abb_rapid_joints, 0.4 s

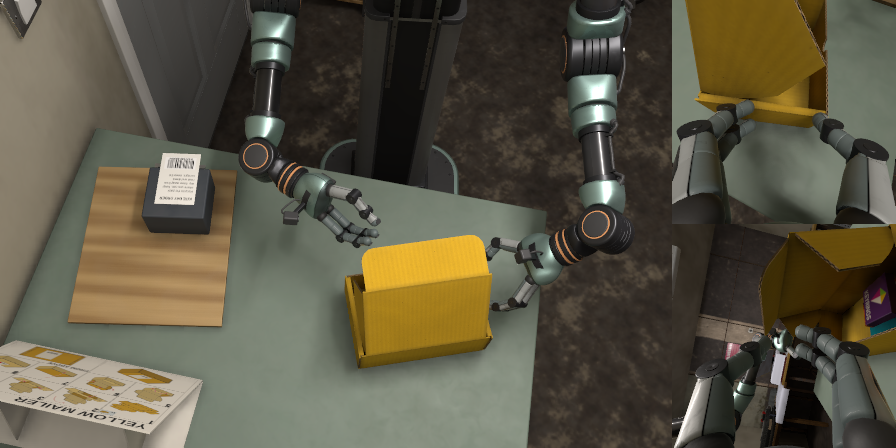R joints -13 6 85 108 -61 53, 440 -77 192, 53 85 2, 23 -12 -97, 26, tips 0 -23 145, 12 20 147, -12 21 147. L joints 8 9 76 53 -78 9, 484 146 87, 15 -68 -72, -96 -28 7, 64, tips 0 41 146, 12 -40 147, -12 -40 147. Torso joints 881. Base. Camera 971 -113 1278, -44 -2 -90, -6 100 1
T_ROB_R: MoveAbsJ [-13.2,5.8,84.9,108.1,-60.8,53.5], vmax, fine, tool0;
T_ROB_R: g_MoveTo 26.0;
T_ROB_R: Set_thumb [0.0,-22.6,145.2];
T_ROB_R: Set_index [11.5,20.4,146.8];
T_ROB_R: Set_middle [-11.5,20.7,146.6];
T_ROB_L: MoveAbsJ [7.5,9.0,75.8,53.0,-78.5,8.8], vmax, fine, tool0;
T_ROB_L: g_MoveTo 63.5;
T_ROB_L: Set_thumb [0.0,40.7,145.6];
T_ROB_L: Set_index [11.5,-40.4,146.8];
T_ROB_L: Set_middle [-11.5,-39.5,146.6];
Set_torso [881.3];
Set_base [0.0,0.0,0.0];

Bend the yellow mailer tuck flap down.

T_ROB_R: MoveAbsJ [-6.4,12.7,83.8,106.1,-74.4,38.9], vmax, fine, tool0;
T_ROB_R: g_MoveTo 31.5;
T_ROB_R: Set_thumb [0.0,-24.2,145.2];
T_ROB_R: Set_index [11.5,24.2,146.8];
T_ROB_R: Set_middle [-11.5,23.2,146.6];
T_ROB_L: MoveAbsJ [8.3,8.6,73.8,52.2,-79.1,9.1], vmax, fine, tool0;
T_ROB_L: g_MoveTo 66.4;
T_ROB_L: Set_thumb [0.0,40.3,145.8];
T_ROB_L: Set_index [11.5,-44.9,148.4];
T_ROB_L: Set_middle [-11.5,-39.7,146.7];
Set_base [0.2,-0.1,0.0];
